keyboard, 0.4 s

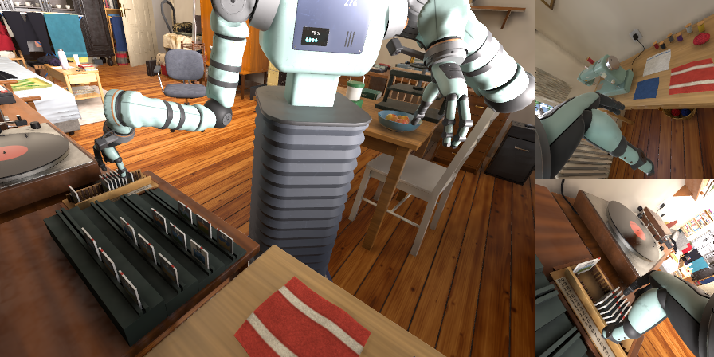R -376 376 601, 5 100 0, -89 4 45, 39, tips 13 4 104, 13 75 105, 5 36 59. L 313 157 462, 0 100 0, -13 0 99, 81, tips 13 10 103, 18 -89 104, 3 -90 105. Base. Camera 1217, 4 52 85, 100 -7 0

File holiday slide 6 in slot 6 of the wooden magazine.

R> d43 r5 s21 k1 q34 l6 middle 0 0 1
